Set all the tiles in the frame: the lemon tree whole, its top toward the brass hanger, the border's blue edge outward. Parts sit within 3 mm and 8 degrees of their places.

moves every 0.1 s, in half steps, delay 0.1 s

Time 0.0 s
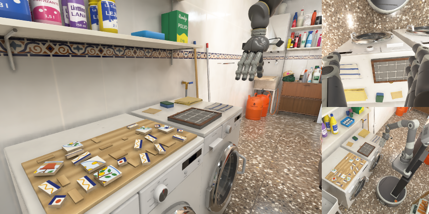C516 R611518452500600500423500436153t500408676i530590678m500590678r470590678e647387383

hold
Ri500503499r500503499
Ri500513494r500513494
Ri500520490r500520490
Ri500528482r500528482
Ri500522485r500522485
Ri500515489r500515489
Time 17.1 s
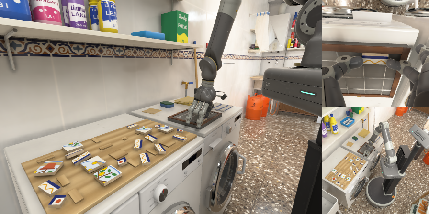C516 R553574454494600506433501426049t500462661i530595676m500534661r470595676e578414416

R500498500t500499502m500504504
R500492500
R497484497t500500499i500509495r500509495
R487474495i500515491r500515491
R472470489500498498500t500500499i500516490m500499500r500517488
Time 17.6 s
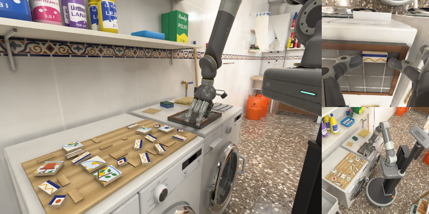C516 R553572454494600506433501426054t500461663i530605671m500538664r470605671e578413415

R449472479499496498500i500514490r500514490
R427478472499496498500i500509493r500509493
R406484465497494497500i500506495r500506495
R391490459497494497500
R387494456496494499500i500502498r500502498
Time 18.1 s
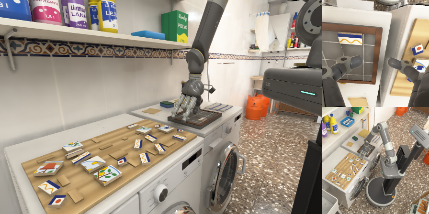C516 R534565446496600505436501423054t500461662i530623658m500537664r470623658e569409408

R387498456496492499500
R389500456497492497500
R387502456497494497500i500502498
R387504456499494498500i500503497
R395508458498494500500
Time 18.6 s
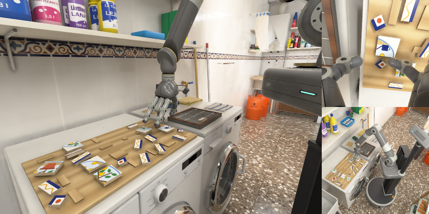C516 R503565434498600501441500419054t500461662i530622659m500537664r470624657e551413402

R406510463498494500500
R423514471498494500500
R442518477498496500500i500504496
R461522484
R477522492
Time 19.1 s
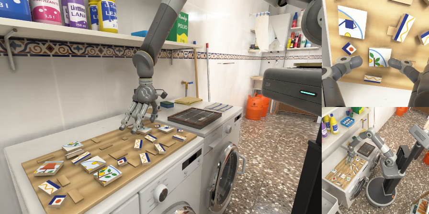C516 R481569425500600499444499417054t500461662i530622659m500537664r470624657e537421398

R489518495
hold
hold
R502500500500498500500
R500500500
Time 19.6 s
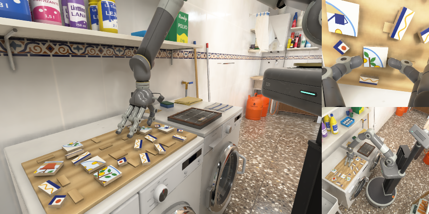C516 R479572424499600500445499417054t500461662i530622659m500537664r470624657e534424398

hold
R500502500
R500506500
R500510500
R500512500
R500512500500502500500t500505496i500502498m500495496
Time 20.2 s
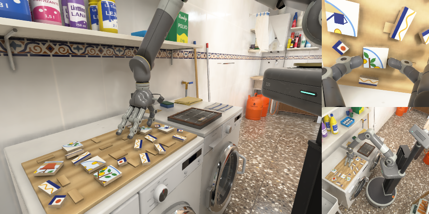C516 R479574425500600499445499416054t500461662i530622659m500537664r470624657e533426399

R500508500
R500504500t500504496
Ri500503497m500497499
Rt500501499m500495499
Rt500499503i500503497m500496498r500499501
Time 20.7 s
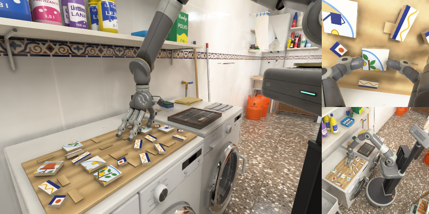C516 R479575425500600499444499417046t500465658i530621660m500533661r470624657e532427399

Rt500502503i500500499m500492497r500494505
Rt500505501i500496503m500489496r500493506
R500498500t500506499i500494505m500490497r500492506
R500496500t500507496i500494504m500490497r500492506
R500490500t500508496i500496503r500492506
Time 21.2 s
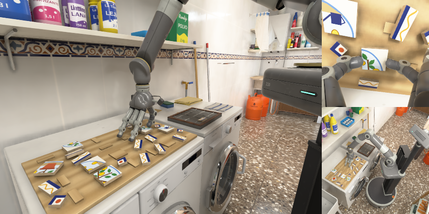C516 R479575425500600499444499417046t500462661i530613667m500531660r470617663e532426399

R500482500i500497502r500492505
R500478500i500495503r500492505
R500478500i500497502r500492505
R500482498i500497502r500492505
R500490500i500496502r500492505
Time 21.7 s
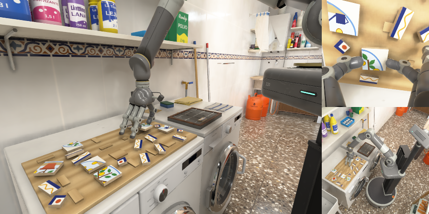C516 R479571425499600500445499417046t500463660i530607671m500532661r470606670e534424398

R500496500i500498501r500492504
hold
Rt500507496i500497501
R501496502500502500500r500498501
R508488508500508500500
